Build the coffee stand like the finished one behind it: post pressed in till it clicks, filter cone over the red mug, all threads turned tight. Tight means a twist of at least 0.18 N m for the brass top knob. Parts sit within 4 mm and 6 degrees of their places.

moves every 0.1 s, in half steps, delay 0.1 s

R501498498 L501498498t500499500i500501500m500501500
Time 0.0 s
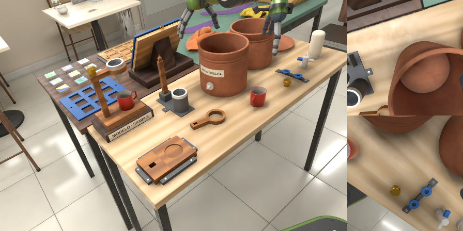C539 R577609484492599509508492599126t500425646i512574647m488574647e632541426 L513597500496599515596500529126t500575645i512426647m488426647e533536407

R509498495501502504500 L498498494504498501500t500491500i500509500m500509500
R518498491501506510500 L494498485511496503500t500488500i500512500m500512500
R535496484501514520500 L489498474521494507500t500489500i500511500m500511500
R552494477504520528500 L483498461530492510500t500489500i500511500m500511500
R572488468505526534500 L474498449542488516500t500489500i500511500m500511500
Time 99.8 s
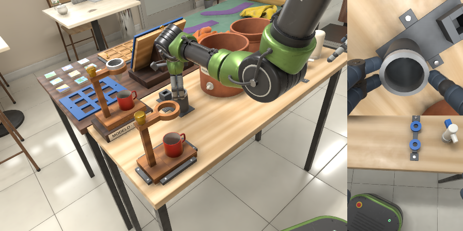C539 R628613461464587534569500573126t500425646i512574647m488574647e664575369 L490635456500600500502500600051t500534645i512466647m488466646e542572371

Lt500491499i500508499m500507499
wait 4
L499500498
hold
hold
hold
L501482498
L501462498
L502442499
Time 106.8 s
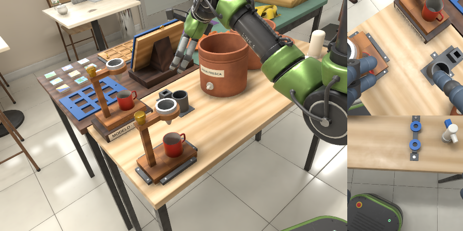C539 R628613461464587534569500573126t500425646i512574647m488574647e664575369 L493588426450587504507500600066t500542645i512459647m488458646e564575341

L501498498500500500500
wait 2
L501500498
L501500498
hold
L501500496
hold
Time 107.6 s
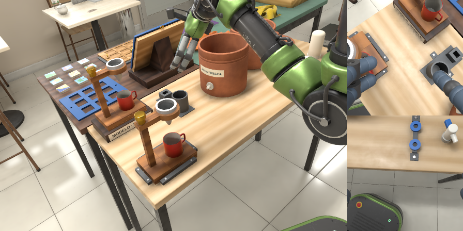C539 R628613461464587534569500573126t500425646i512574647m488574647e664575369 L494588426450586504507500600066t500542645i512459647m488458646e564575341

hold
hold
hold
hold
hold
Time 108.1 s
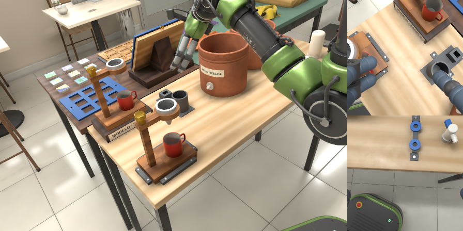C539 R628613461464587534569500573126t500425646i512574647m488574647e664575369 L494588426450587504507500600066t500542645i512459647m488458646e564575341

hold
hold
hold
hold
hold
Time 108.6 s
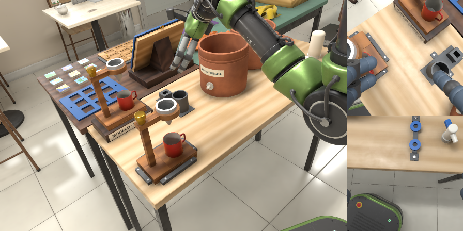C539 R628613461464587534569500573126t500425646i512574647m488574647e664575369 L494588426450587504507500600066t500542645i512459647m488458646e564575341

done
